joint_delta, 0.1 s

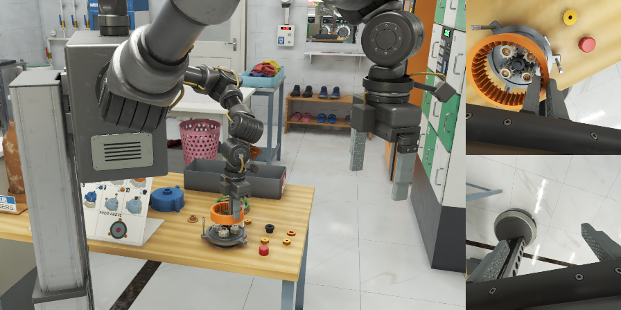R joints -18 131 19 112 -69 33 132, 416 -479 505, 0 0 -100, 0 -100 0, 110. L joints 73 28 -112 114 -68 -25 9, 379 195 118, 0 0 -100, 26 -97 0, 11. Torso joints 893. Base. Camera 30 -1045 765, 25 91 -33, 96 -26 1

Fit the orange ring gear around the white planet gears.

R501499499501500499499500 L476496497472517485484489 B500500500
